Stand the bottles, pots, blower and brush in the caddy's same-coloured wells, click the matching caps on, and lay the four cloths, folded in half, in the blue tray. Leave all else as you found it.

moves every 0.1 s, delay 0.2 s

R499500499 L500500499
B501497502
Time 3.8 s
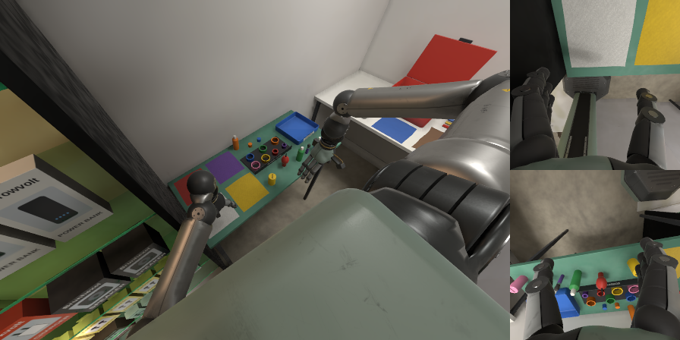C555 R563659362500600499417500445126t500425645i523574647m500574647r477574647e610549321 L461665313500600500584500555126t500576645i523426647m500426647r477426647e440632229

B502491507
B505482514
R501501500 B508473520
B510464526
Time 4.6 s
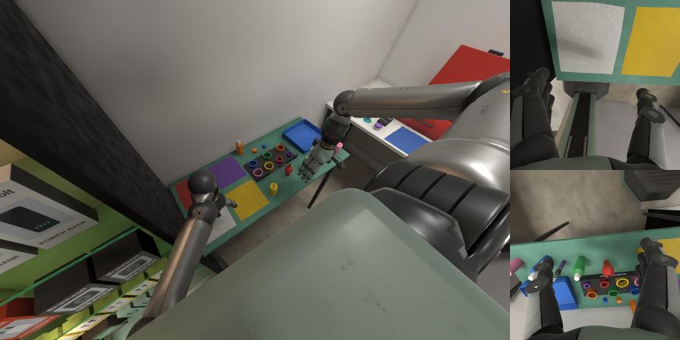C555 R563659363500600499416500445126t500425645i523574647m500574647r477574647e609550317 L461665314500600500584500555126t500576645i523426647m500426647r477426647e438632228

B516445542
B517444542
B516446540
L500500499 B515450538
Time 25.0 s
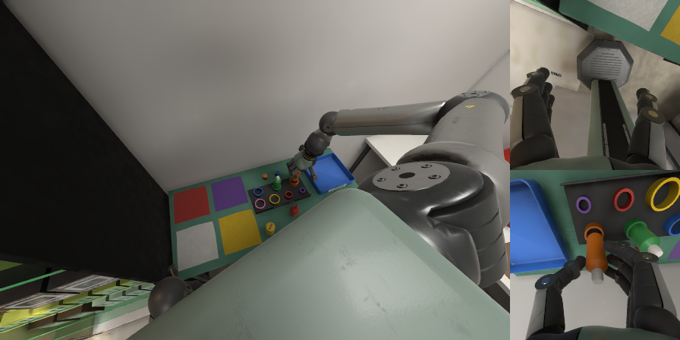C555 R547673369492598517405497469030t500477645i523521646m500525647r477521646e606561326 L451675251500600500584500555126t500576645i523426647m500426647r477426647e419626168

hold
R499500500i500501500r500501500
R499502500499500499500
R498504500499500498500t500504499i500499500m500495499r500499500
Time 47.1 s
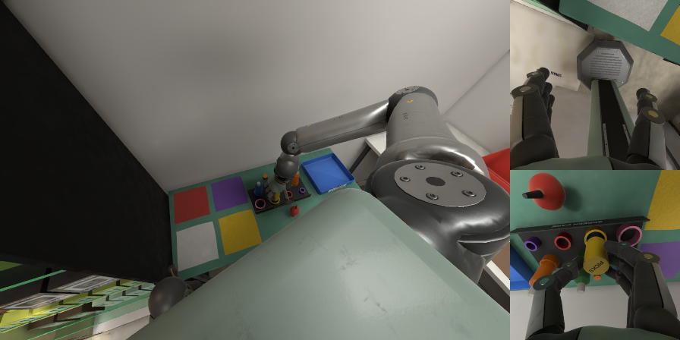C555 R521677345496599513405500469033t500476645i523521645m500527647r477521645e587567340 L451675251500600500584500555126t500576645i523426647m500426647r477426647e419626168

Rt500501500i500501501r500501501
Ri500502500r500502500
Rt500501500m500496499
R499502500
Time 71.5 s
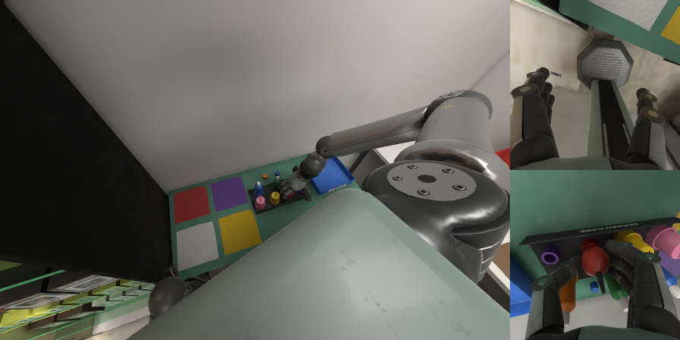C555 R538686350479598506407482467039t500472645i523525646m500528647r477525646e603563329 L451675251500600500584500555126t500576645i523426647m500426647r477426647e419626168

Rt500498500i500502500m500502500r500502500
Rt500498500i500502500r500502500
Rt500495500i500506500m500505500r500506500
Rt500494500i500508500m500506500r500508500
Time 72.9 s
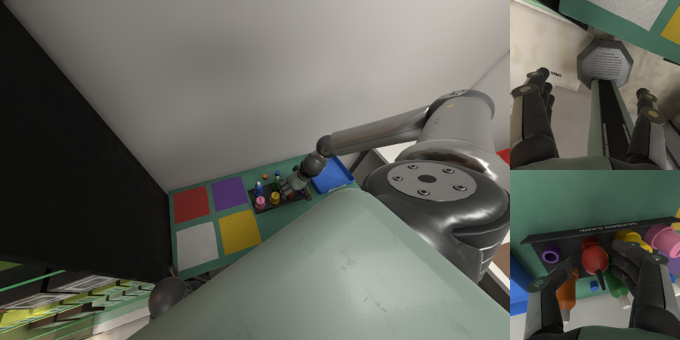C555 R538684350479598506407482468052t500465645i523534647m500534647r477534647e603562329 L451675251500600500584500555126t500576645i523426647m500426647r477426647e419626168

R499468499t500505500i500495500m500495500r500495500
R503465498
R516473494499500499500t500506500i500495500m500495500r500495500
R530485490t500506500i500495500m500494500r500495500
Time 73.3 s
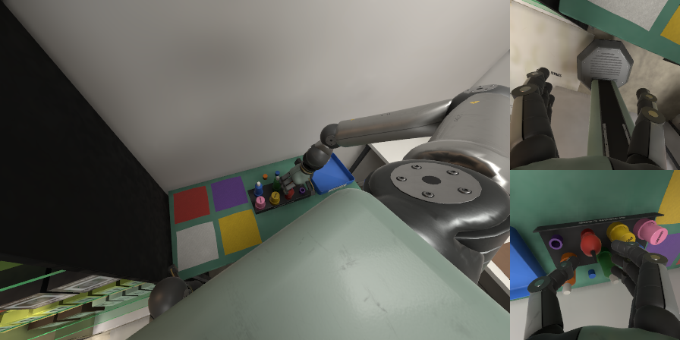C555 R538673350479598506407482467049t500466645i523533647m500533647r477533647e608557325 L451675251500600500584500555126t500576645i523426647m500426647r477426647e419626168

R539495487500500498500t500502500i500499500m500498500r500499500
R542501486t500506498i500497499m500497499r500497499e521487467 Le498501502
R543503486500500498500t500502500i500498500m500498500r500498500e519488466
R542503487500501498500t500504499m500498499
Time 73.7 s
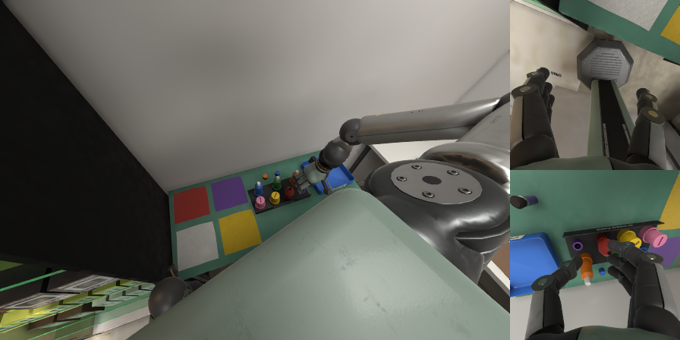C555 R552665345481598506407484468038t500472645i523527647m500527647r477527647e616551314 L451675251500600500584500555126t500576645i523426647m500426647r477426647e419626168

R542502486500501497500t500499500i500500501m500499500r500500501
R538503488t500499500i500499500r500499500
R530507490500500499500
R523512492500500498500
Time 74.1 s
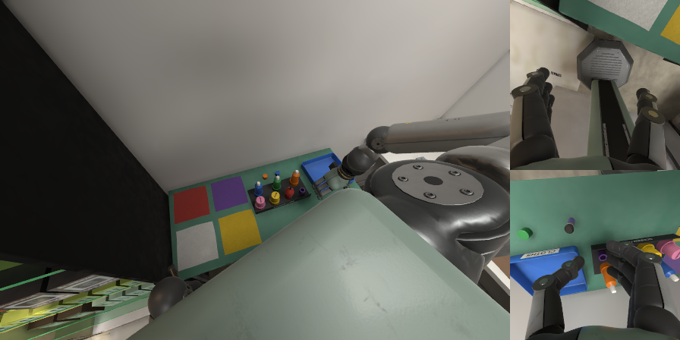C555 R569666340484598506406487468033t500475645i523526647m500525646r477526647e623545301 L451675251500600500584500555126t500576645i523426647m500426647r477426647e419626168

R514517496
R506520498
R502518499
R501513499
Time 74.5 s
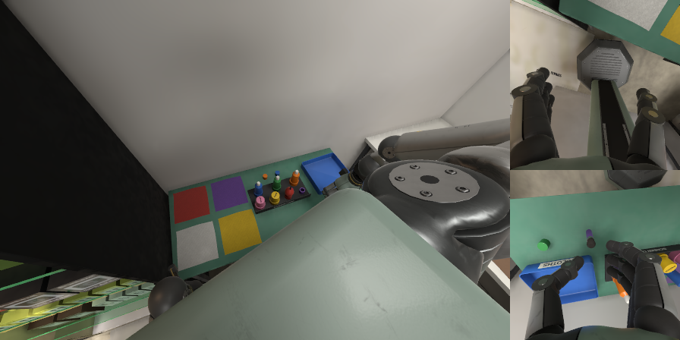C555 R580672336486599506406488468034t500474645i523525646m500525646r477525646e624543298 L451675251500600500584500555126t500576645i523426647m500426647r477426647e419626168

R500507499
hold
hold
hold
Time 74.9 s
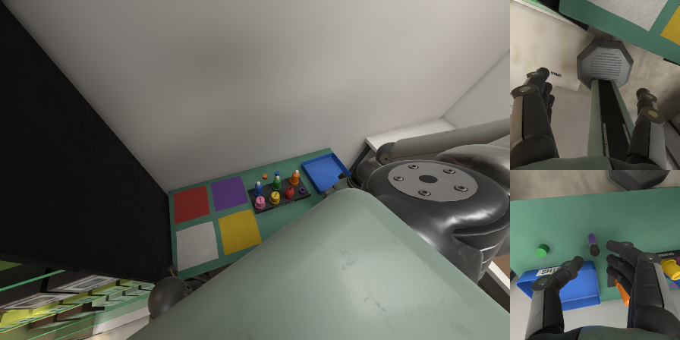C555 R581677336486599506406488468034t500474645i523525646m500525646r477525646e622544301 L451675251500600500584500555126t500576645i523426647m500426647r477426647e419626168

R499506500
R499514500
R498520499
R498522499
R499519499
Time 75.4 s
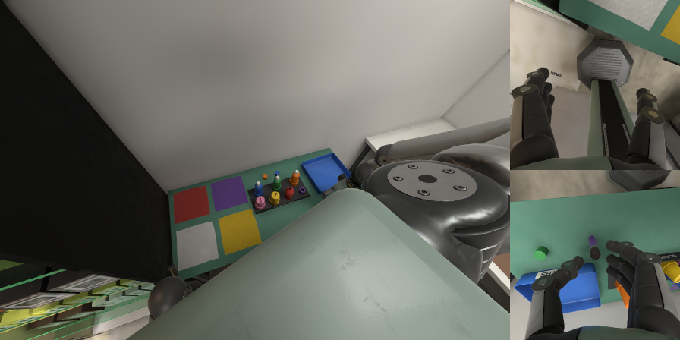C555 R581680336486599506406488468034t500474645i523525646m500525646r477525646e622546303 L451675251500600500584500555126t500576645i523426647m500426647r477426647e419626168

R499514499
R498507500
hold
hold
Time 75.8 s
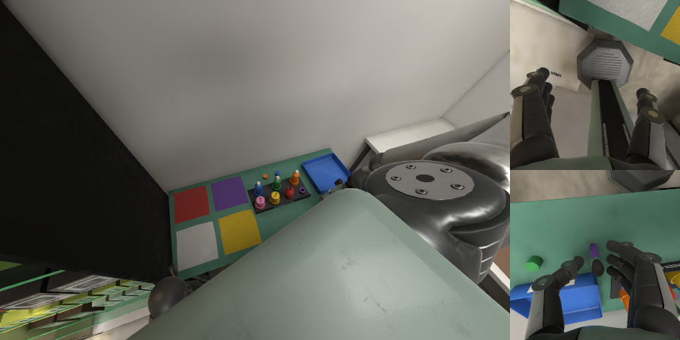C555 R581688335486599506406488468034t500474645i523525646m500525646r477525646e619550309 L451675251500600500584500555126t500576645i523426647m500426647r477426647e419626168

Rt500501500i500499500m500499500r500499500
Rt500504500i500495500m500495500r500495500
Rt500508500i500492500m500492500r500492500
Rt500511500i500489500m500489500r500489500
Rt500502500i500499500m500499500r500499500
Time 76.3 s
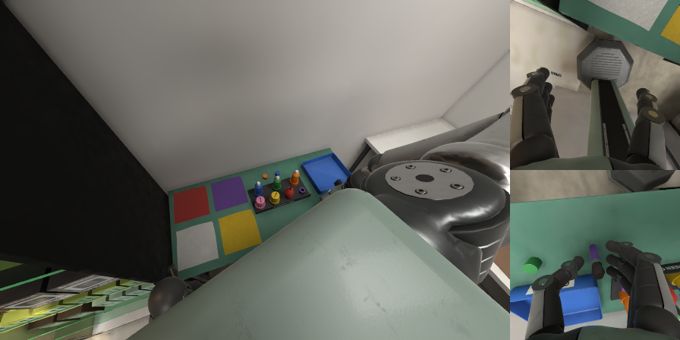C555 R581689335486599506406488468032t500474645i523524646m500524646r477524646e618550310 L451675251500600500584500555126t500576645i523426647m500426647r477426647e419626168

Rt500505498i500497499m500497499r500497499
Rt500501500i500498500m500498500r500498500
Rt500504500i500496500m500496500r500496500
Rm500496500
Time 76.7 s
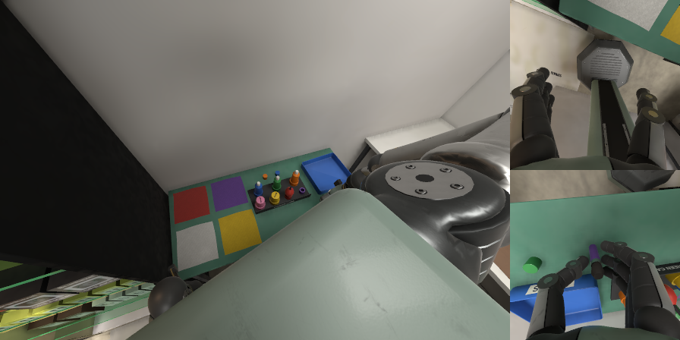C555 R581689335486599506406488468019t500481644i523518646m500518646r477518646e618550310 L451675251500600500584500555126t500576645i523426647m500426647r477426647e419626168

Rt500499500i500500501m500500501r500500501
Rt500502499i500499499m500499499r500499499
Rt500505498i500498499m500497499r500498499
Rt500508497i500496498m500495498r500496498
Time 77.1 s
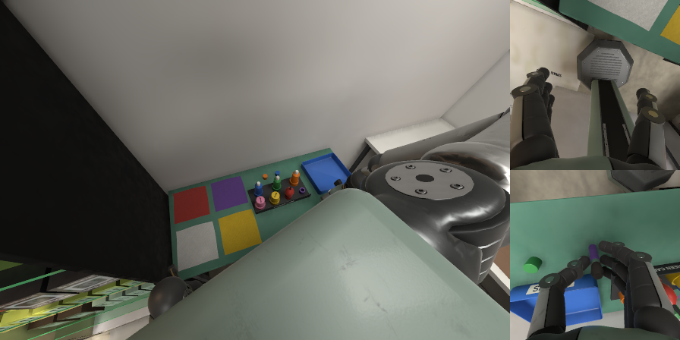C555 R581689335486599506406488468015t500483644i523515647m500515647r477515647e618550310 L451675251500600500584500555126t500576645i523426647m500426647r477426647e419626168

Rt500507498
hold
Rm500494498
Rt500504499i500499500r500499500
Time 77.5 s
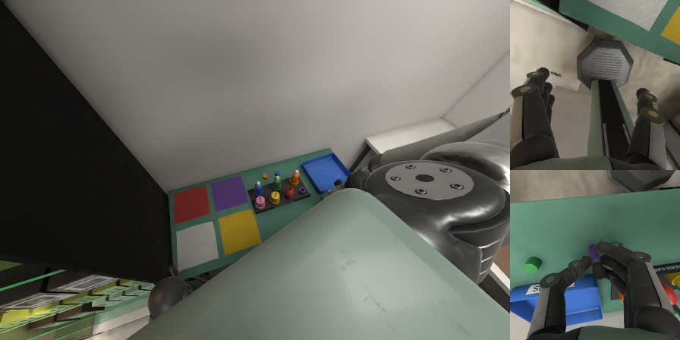C555 R581689335486599506406488468012t500486643i523511645m500516647r477511645e618550310 L451675251500600500584500555126t500576645i523426647m500426647r477426647e419626168

R499499500m500493498
R499494500
R499488500i500499500r500499500e507495489
R498481500t500505498e508493484
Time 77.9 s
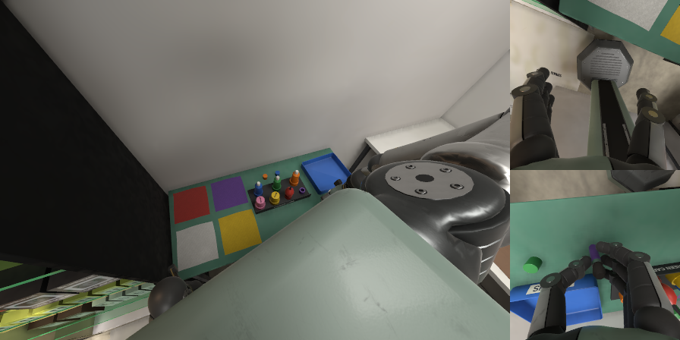C555 R581688335486599506406488468012t500486644i523510645m500516647r477510645e618550310 L451675251500600500584500555126t500576645i523426647m500426647r477426647e419626168

R497477501e509491481
R492477506m500493498e505493488
R485480512e501497497
R476488518499500501500e496504509
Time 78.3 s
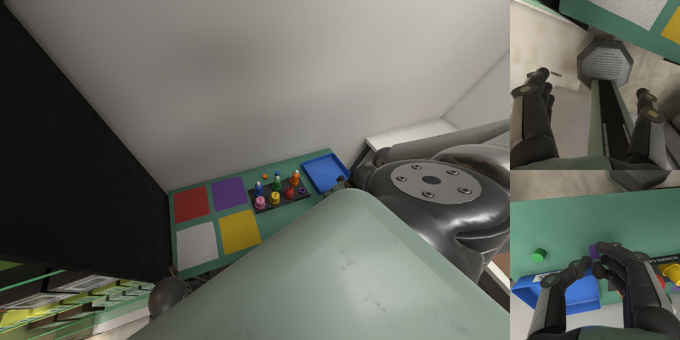C555 R580680336486599506406488468012t500486644i523510645m500516647r477510645e622547303 L451675251499600500584500555126t500576645i523426647m500426647r477426647e419626168

R469496524e491511520
R466499527
R466499527
R468499525499500501500
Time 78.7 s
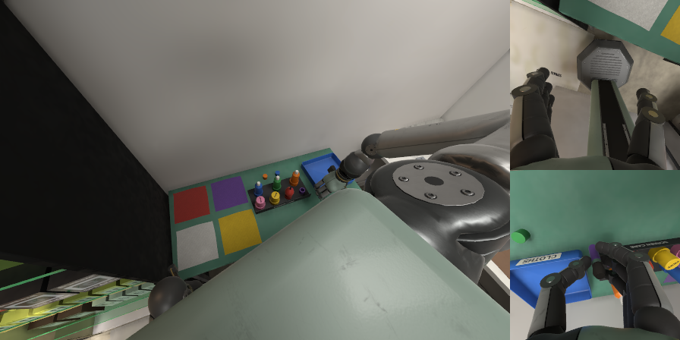C555 R571676343485599506406487468012t500486644i523510645m500516647r477510645e620548307 L451675251500600500584500555126t500576645i523426647m500426647r477426647e419626168

R473500520
R479504515
R484508510
R491510505
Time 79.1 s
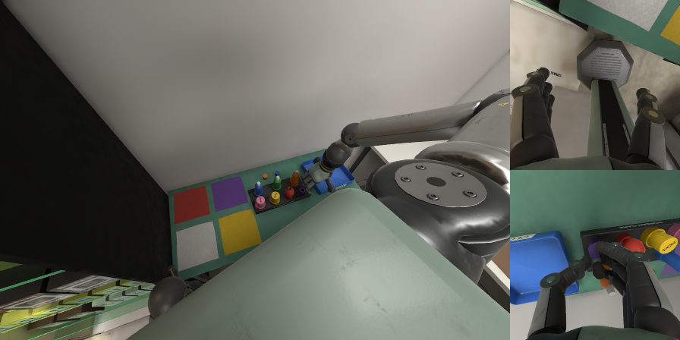C555 R558676354484599505406486469012t500486644i523510645m500516647r477510645e614553317 L451675251500600500584500555126t500576645i523426647m500426647r477426647e419626168

R496510501
R499506500
R499502500
hold
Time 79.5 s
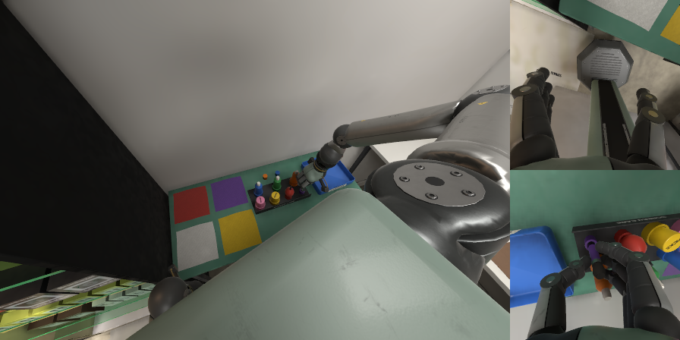C555 R555679356484599505406486469012t500486644i523510645m500516647r477510645e610556322 L451675251500600500584500555126t500576645i523426647m500426647r477426647e419626168

hold
R499502500500500501500
R500505500500500502500
R501507500499500502500
R500508500
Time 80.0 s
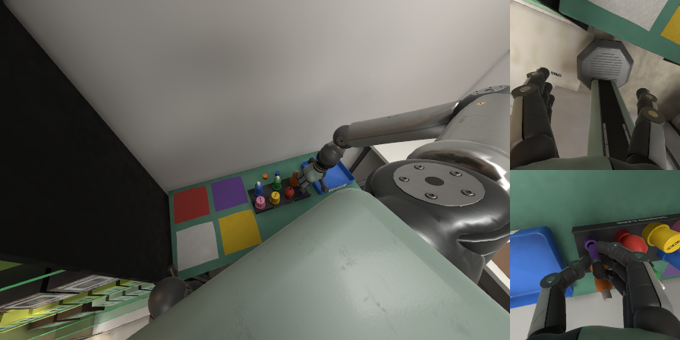C555 R555680356483598505406485469012t500486644i523510645m500516647r477510645e610556322 L451675251500600500584500555126t500576645i523426647m500426647r477426647e419626168

R499510500
R498510500
R498509501
R499508501
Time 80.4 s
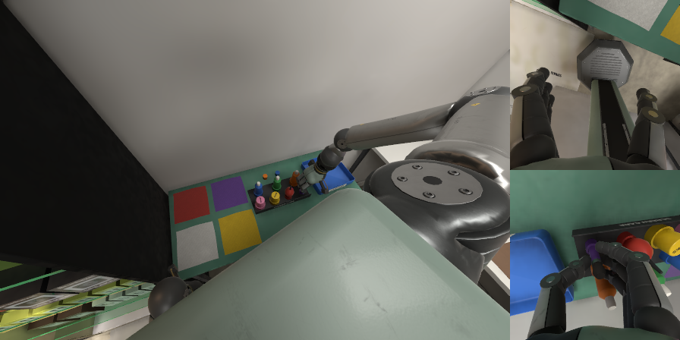C555 R555684356481598504406483469012t500486644i523510645m500516647r477510645e609557323 L451675251500600500584500555126t500576645i523426647m500426647r477426647e419626168

R499505500
hold
hold
Rt500502499m500496499
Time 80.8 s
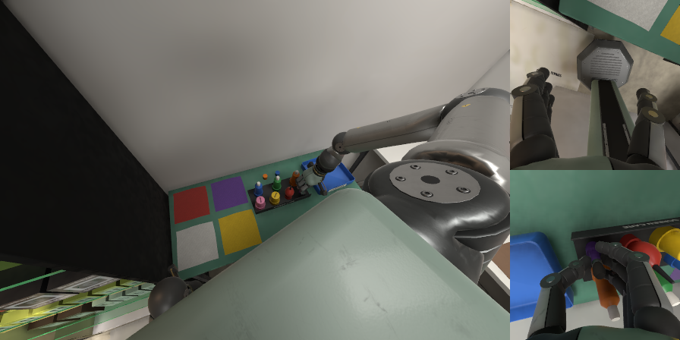C555 R555687356481598504406483469012t500486644i523510645m500516647r477510645e607559325 L451675251500600500584500555126t500576645i523426647m500426647r477426647e419626168

Rt500501500m500499500
Rt500499500i500501500m500501500r500501500
Rt500499500
Rt500498500i500502500m500501500r500502500
Rt500498500i500502500m500501500r500502500
Rt500494500i500506500m500505499r500506500
Rt500492500i500510501m500506499r500510501
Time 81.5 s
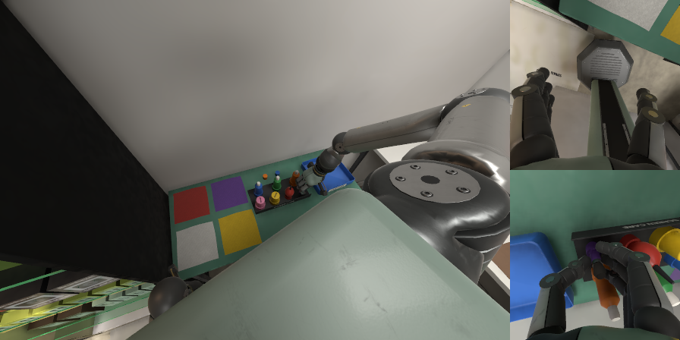C555 R555687356481598504406483469015t500485644i523511645m500517647r477511645e607559325 L451675251500600500584500555126t500576645i523426647m500426647r477426647e419626168

Rt500493501
Rt500495501i500507501r500507501
Rt500497501i500504501m500501500r500504501
hold
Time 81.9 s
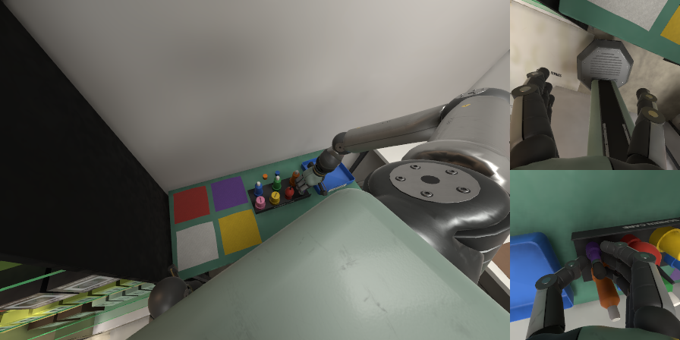C555 R555687356481598504406483469026t500479644i523518645m500522646r477519645e607559325 L451675251500600500584500555126t500576645i523426647m500426647r477426647e419626168

hold
Rt500499500
Ri500501500r500501500
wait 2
R499493500
R499486500t500498500i500502500m500502500r500502500
R499478500t500496500i500504500m500504500r500504500
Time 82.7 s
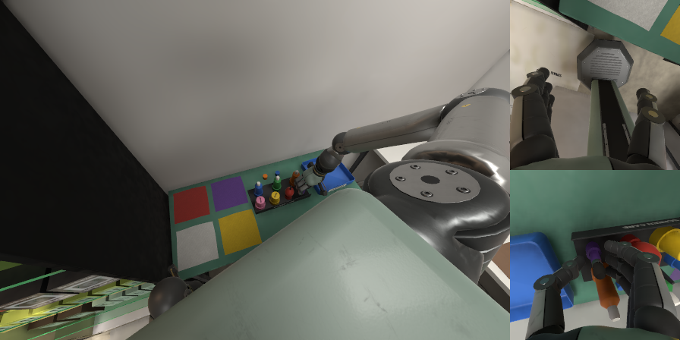C555 R555687356481598504406483469030t500476645i523523646m500523646r477523646e607559325 L451675251500600500584500555126t500576645i523426647m500426647r477426647e419626168

R501473500t500496500
R511473499500499499500
R523479496500497497500
R534489495499496496500
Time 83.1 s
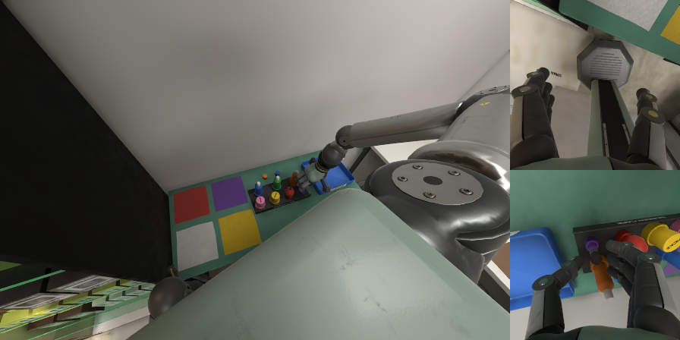C555 R556678356481598504406483469035t500473645i523526646m500526646r477526646e611555320 L451675251500600500584500555126t500576645i523426647m500426647r477426647e419626168

R541500494499496495500
R545505494499495494500
R545505492499495494500e509496485
R546505492499495494500e508496485 Le499500502
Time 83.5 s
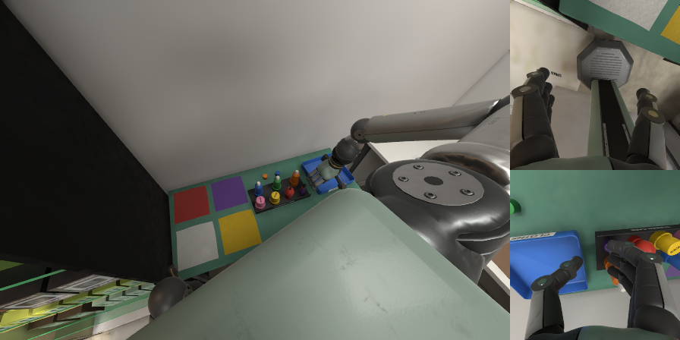C555 R570673354486599503407488464038t500472645i523527646m500527646r477527646e617550313 L451675251500600500584500555126t500576645i523426647m500426647r477426647e419626168

R544505492499495494500e508497487
R541505494500496494500e504495491
R537507494500496495500
R528510496499497496500
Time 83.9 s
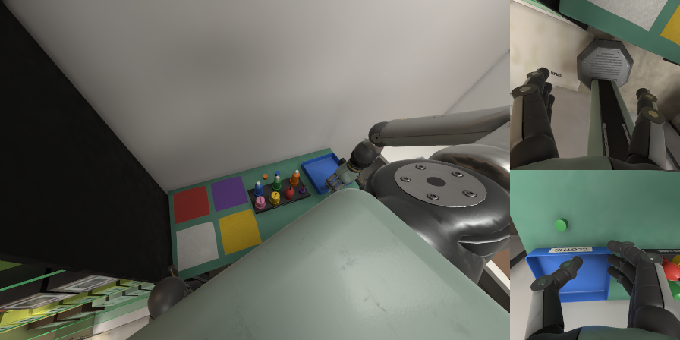C555 R590676350494600501410495457038t500472645i523527646m500527646r477527646e620549307 L451675251500600500584500555126t500576645i523426647m500426647r477426647e419626168

R519515497
R512520499
R508521500
R504518500
